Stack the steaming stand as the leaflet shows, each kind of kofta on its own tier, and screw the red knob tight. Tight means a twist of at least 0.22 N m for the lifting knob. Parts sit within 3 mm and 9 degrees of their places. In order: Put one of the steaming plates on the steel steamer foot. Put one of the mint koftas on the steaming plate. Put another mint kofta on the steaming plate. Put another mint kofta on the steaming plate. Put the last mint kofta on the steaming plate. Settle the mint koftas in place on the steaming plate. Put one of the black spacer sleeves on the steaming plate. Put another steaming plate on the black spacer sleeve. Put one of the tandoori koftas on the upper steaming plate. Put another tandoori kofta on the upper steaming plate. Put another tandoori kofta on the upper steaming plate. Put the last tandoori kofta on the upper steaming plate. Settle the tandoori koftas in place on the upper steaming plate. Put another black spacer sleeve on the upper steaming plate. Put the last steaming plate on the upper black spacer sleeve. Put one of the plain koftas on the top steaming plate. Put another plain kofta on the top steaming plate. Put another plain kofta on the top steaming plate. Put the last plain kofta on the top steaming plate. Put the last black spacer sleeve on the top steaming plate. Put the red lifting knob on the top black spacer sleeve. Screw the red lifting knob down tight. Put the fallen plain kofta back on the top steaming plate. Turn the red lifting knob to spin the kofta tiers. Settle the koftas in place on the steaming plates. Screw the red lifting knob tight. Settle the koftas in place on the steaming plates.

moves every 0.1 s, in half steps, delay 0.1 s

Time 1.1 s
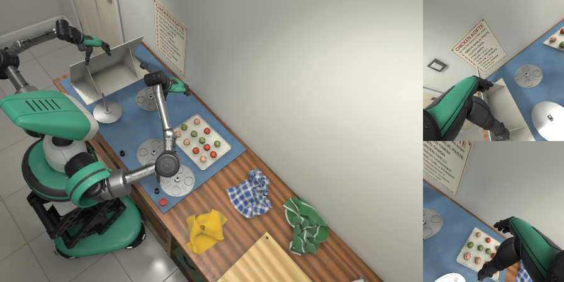C559 R486754458500600501575500567096t515488623i521606624m504606625r487607622l472604602e487753373 L393760512500600499426499433096t515512623i521394624m504394625r487393622l472396602e299750485

hold
L500496500501500499500
L500488500504500496500e494498494
L500474497509500489500e488498487
L499460496514500483500e481498480
R499498499 L496452496517500481500e478500477
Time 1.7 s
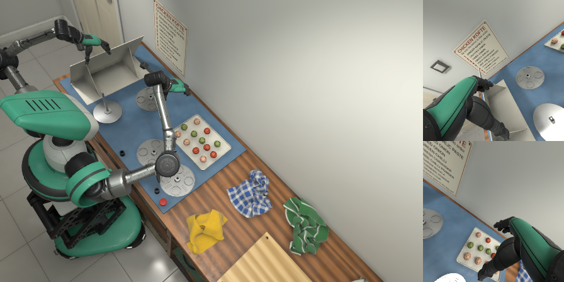C559 R486754458500600500575500567096t515488623i521606624m504606625r487607622l472604602e487754373 L393758512503600502426504433096t515512623i521394624m504394625r487393622l472396602e298750484

L493456496516500482500e479500478
L494468497512500486500e485502484
L497484497
L500496500
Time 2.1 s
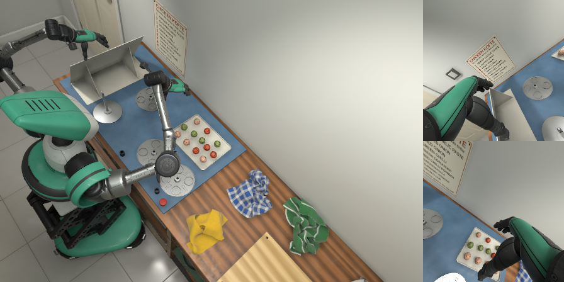C559 R486754458500600501575500567096t515488623i521606624m504606625r487607622l472604602e487753373 L392750512515598513427520434096t515512623i521394624m504394625r487393622l472396602e294750479

hold
hold
hold
L497498500500498500500
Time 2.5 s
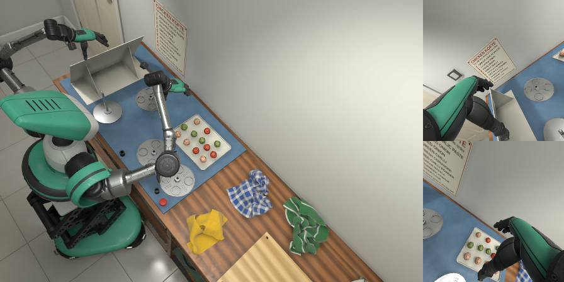C559 R486754458500600500575500567096t515488623i521606624m504606625r487607622l472604602e487753373 L393749512516598514427521435096t515512623i521394624m504394625r487393622l472396602e294750479

L491496514500488500500
L481488538499468501500
L469478560500446500500
L463468566503434497500
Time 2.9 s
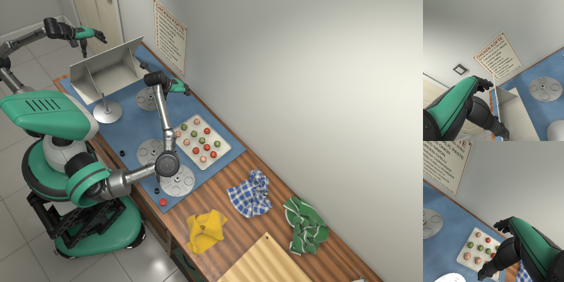C559 R486754458500600500575500567096t515488623i521606624m504606625r487607622l472604602e487753373 L390748517513598515437520425096t515512623i521394624m504394625r487393622l472396602e294747477

L468464556506438497500
L478470538507456499500
hold
L497496506503494500500
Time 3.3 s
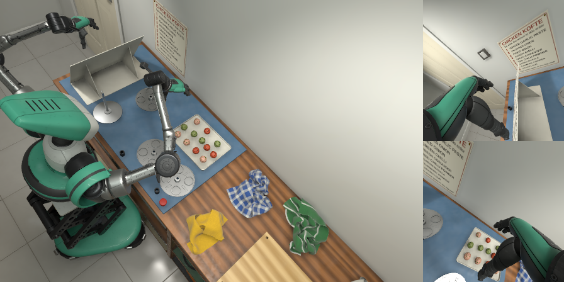C559 R486754458500600501575500566096t515488623i521606624m504606625r487607622l472604602e487753373 L384742527507597522469523408096t515512623i521394624m504394625r487393622l472396602e296734470

hold
hold
hold
L506498497501502499500
L533498494507512496500
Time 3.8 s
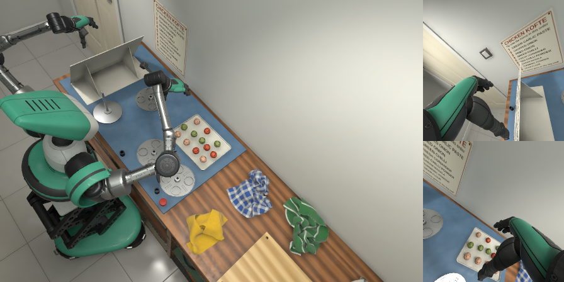C559 R486754458500600501575500567096t515488623i521606624m504606625r487607622l472604602e487753373 L384742528507597523469524408096t515512623i521394624m504394625r487393622l472396602e296733469

L577498482516526493500
L615500467521542491500
L625502455521548488500
R501500499 L601504455517540489500
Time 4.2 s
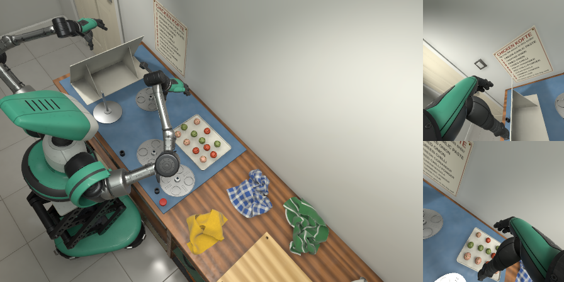C559 R486754458500600500575500567096t515488623i521606624m504606625r487607622l472604602e487753373 L397741525515594530456533416096t515512623i521394624m504394625r487393622l472396602e300732472

L556502471510524490500
L519500488
L500498497500502497500
hold
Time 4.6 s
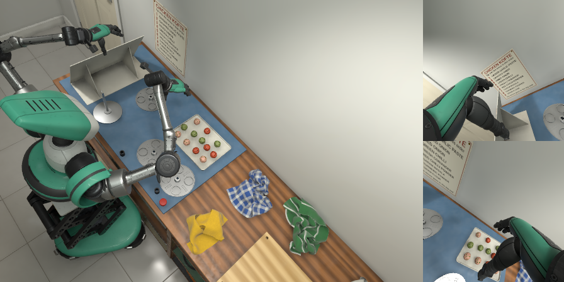C559 R486754458500600501575500567096t515488623i521606624m504606625r487607622l472604602e487753373 L412742519526591533444542429096t515512623i521394624m504394625r487393622l472396602e302731475

hold
hold
L491498505500498500500
L471494516500490503500e489502491
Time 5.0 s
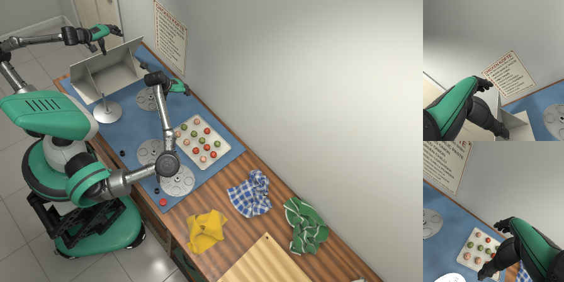C559 R486754458500600501575500567096t515488623i521606624m504606625r487607622l472604602e487753373 L411742519526591533444542429096t515512623i521394624m504394625r487393622l472396602e302731474

L441488531500482503500e481506483
L413484542498474504500e471510475
L390484547497468506500e464518471
L372488548493462507500e461522468
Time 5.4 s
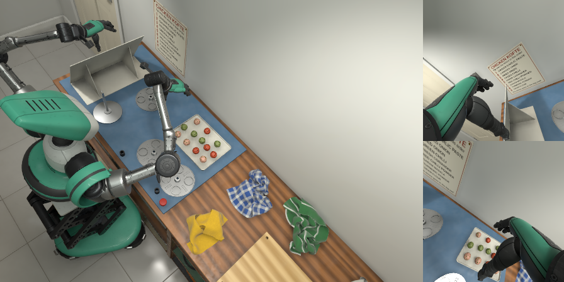C559 R486754458500600501575500567096t515488623i521606624m504606625r487607622l472604602e487753373 L401740524521591535451541423096t515512623i521394624m504394625r487393622l472396602e298733472

L362494544489462505500e461528468
L359500535486462505500e460532469
L368508524484466504500e465532472
L387512515484472504500e472530477
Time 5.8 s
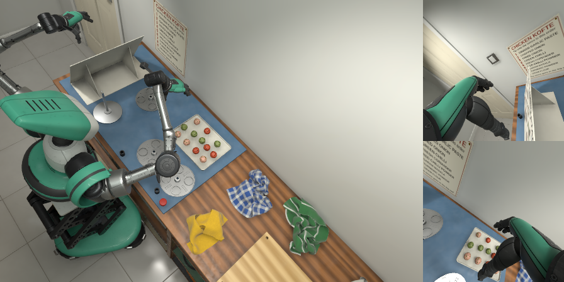C559 R486754458500600501575500567096t515488623i521606624m504606625r487607622l472604602e487753373 L374739533510594533471534411096t515512623i521394624m504394625r487393622l472396602e290739466

L414514508486480503500e481524483
L442510503490486504500e487516490
L470504501494492503500
L489502500
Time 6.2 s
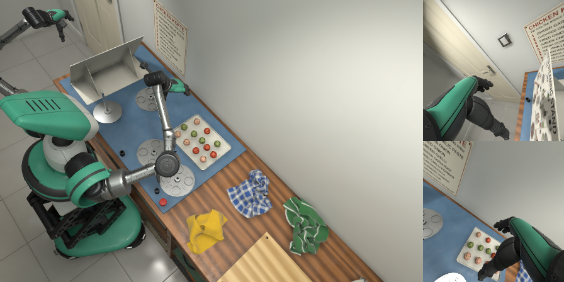C559 R486754458500600501575500567096t515488623i521606624m504606625r487607622l472604602e487754373 L356741535505597525484525404096t515512623i521394624m504394625r487393622l472396602e285745462

hold
L500500500
hold
hold
Le502522526
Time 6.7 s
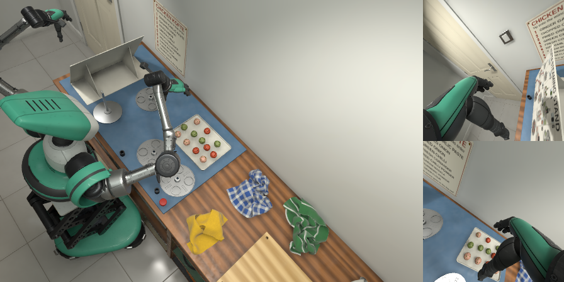C559 R486754458500600501575500567096t515488623i521606624m504606625r487607622l472604602e487754373 L354742535503597524486524404096t515512623i521394624m504394625r487393622l472396602e285745462

Le507544551
Le514558567
L499500501e523556567
Le527558566
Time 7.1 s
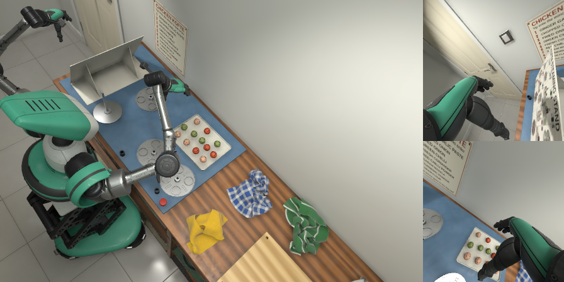C559 R486754458500600501575500567096t515488623i521606624m504606625r487607622l472604602e487754373 L354742535504597524486524404096t515512623i521394624m504394625r487393622l472396602e287752470

Le533550560
Le533542552
Le529536542
Le526526533
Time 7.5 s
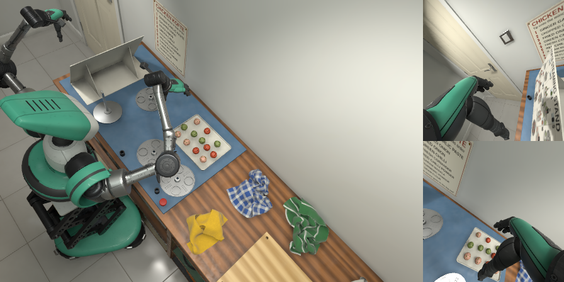C559 R486754458500600501575500567096t515488623i521606624m504606625r487607622l472604602e487754373 L354742535504597524486524404096t515512623i521394624m504394625r487393622l472396602e292762482

Le519522526
hold
hold
hold
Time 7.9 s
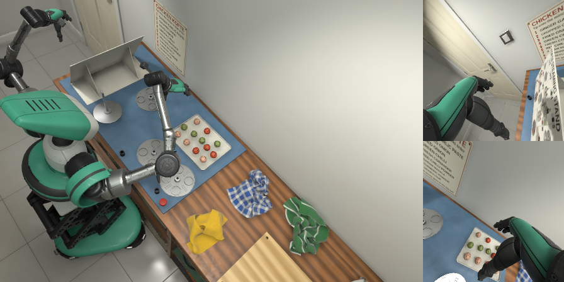C559 R486754458500600501575500567096t515488623i521606624m504606625r487607622l472604602e487753373 L354742535504597524486524404096t515512623i521394624m504394625r487393622l472396602e296766487

hold
Li499500500m500513500r500505501
Li497500500m500539491r500528499l501515506
Li495500500m501556468r501560478l505546502
Li495500500m502547454r502559452l507563478
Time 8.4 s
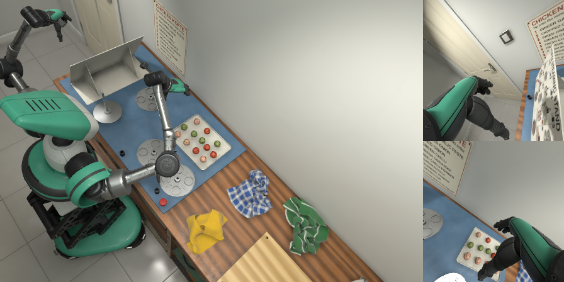C559 R486754458500600501575500567096t515488623i521606624m504606625r487607622l472604602e487753373 L354742535503597524486524404089t515512623i519394624m504421621r487412622l473404606e296766487

Lm502523460r504535447l506548454
Lr502508466l503520458
Lm501501492l500500479
Ll500498494
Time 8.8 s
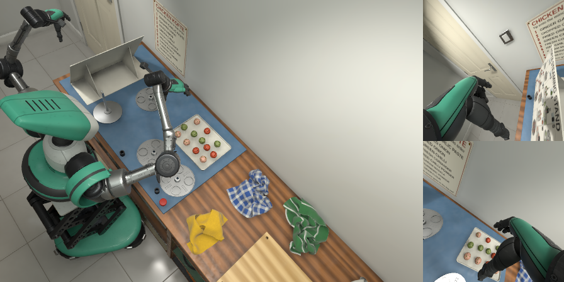C559 R486754458500600501575500567096t515488623i521606624m504606625r487607622l472604602e487753373 L354742535503597524486524404072t515512623i515395624m506456576r490460568l478462564e296766487

R501500499 L499500501t500498501i500508502m500500499r500500499l501499497
R510506485501496499500e508504476 L490506513499498499500t500493502i500513502
R522514468503492497500e514504448 L480516525499496496500t500488501i500516501
R532522436504492496500e522518416 L467526543495498491500t500487501i500512500
